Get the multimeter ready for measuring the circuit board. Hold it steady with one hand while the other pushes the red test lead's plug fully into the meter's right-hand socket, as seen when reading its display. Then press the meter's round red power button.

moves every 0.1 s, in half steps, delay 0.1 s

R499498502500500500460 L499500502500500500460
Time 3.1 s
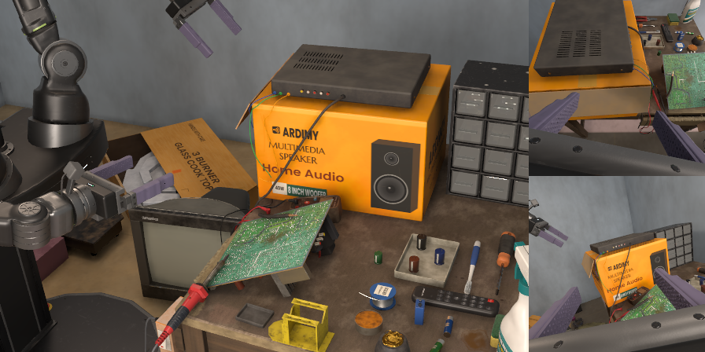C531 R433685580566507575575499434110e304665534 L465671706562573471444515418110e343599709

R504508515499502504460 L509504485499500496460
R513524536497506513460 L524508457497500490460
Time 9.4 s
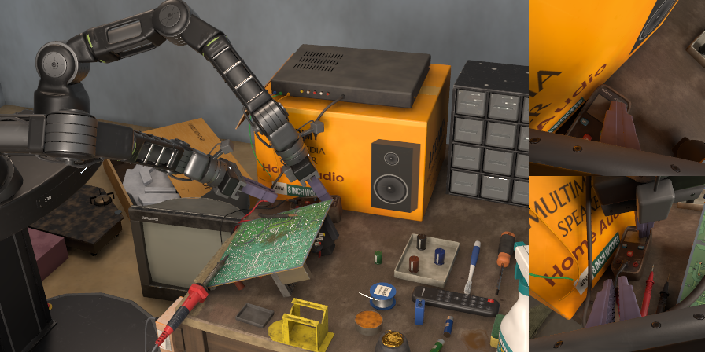C531 R490751654579558522530495405009e396665582 L523753645547588503516495401000e438651694

R509492496498466494500
R509494496498466494500
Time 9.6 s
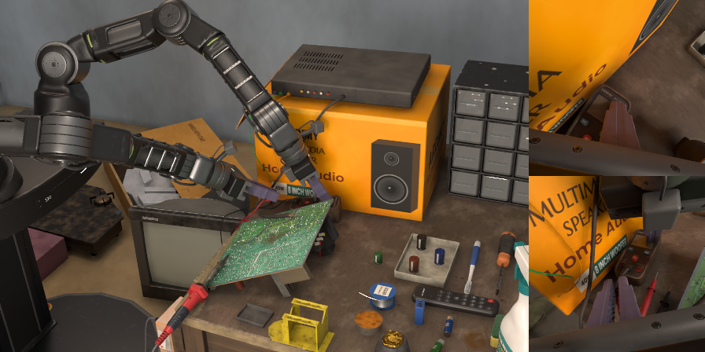C531 R491750654576557532543494410009e395664579 L523753645547588503516495401000e438651694

R507494496499466496500
R505496497499468496500
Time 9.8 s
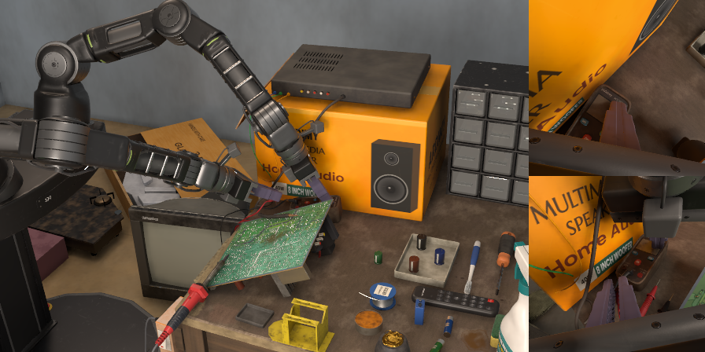C531 R492750653572555541554492416009e393665576 L523753645547588503516495401000e438651694

R507496496499472496500
R506496498499476496500
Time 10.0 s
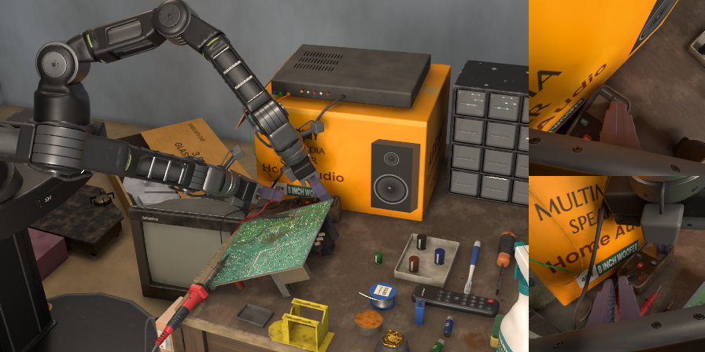C531 R493750653568555549564491423009e393666574 L523753645547588503516495401000e438651694

R503496497498482499500
hold
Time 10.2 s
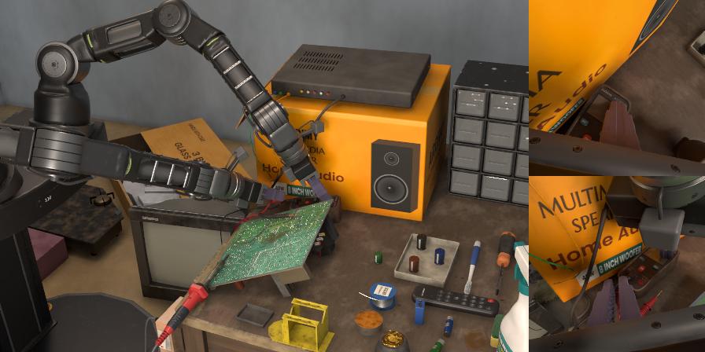C531 R494750653564554555570490429009e392668573 L523753645547588503516495401000e438651694

R500498500500498500500
hold
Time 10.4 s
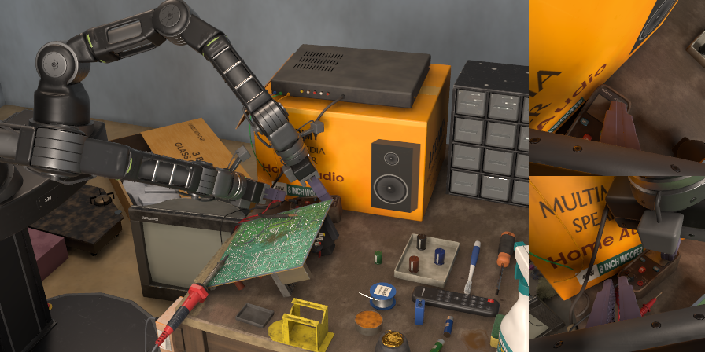C531 R494749652562555556571489431009e392668573 L523753645547588503516495401000e438651694

hold
R498498501
hold
R506496498
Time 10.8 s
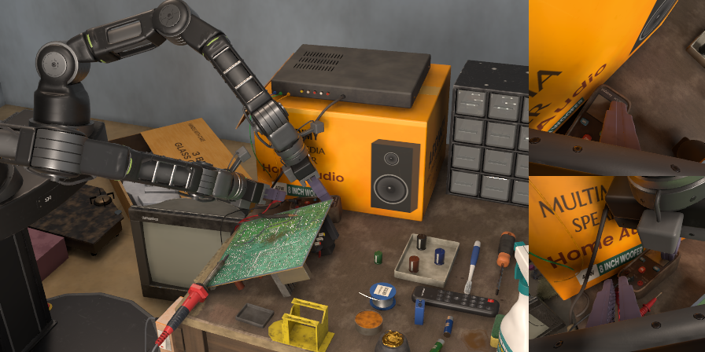C531 R494749652562555556571489431009e392668573 L523753645547588503516495401000e438651694

R519496495
R529496490499500498500
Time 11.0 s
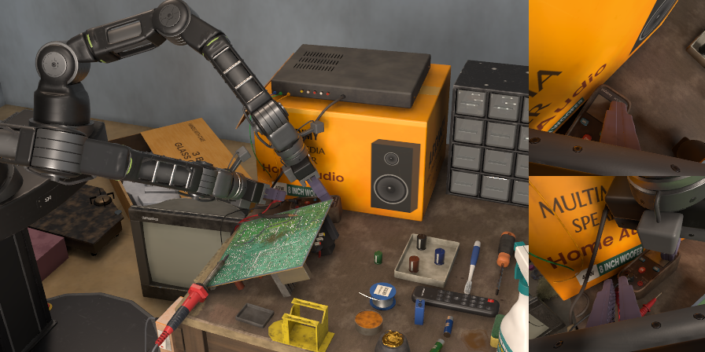C531 R494749652562555556571489431009e392668573 L523753645547588503516495401000e438651694

R532496489501500498500
R530496490
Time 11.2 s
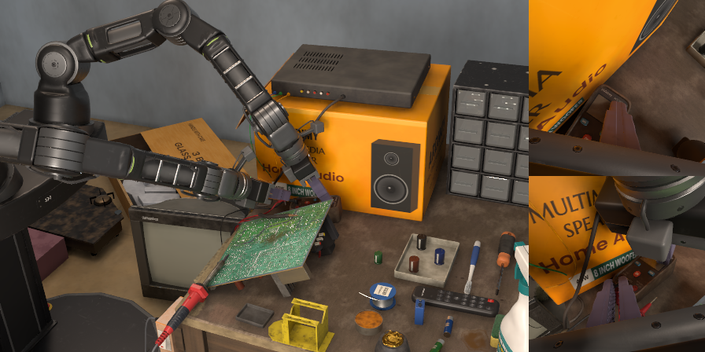C531 R498749651563554556571489431009e393669575 L523753645547588503516495401000e438651694

R525496492
R515500494
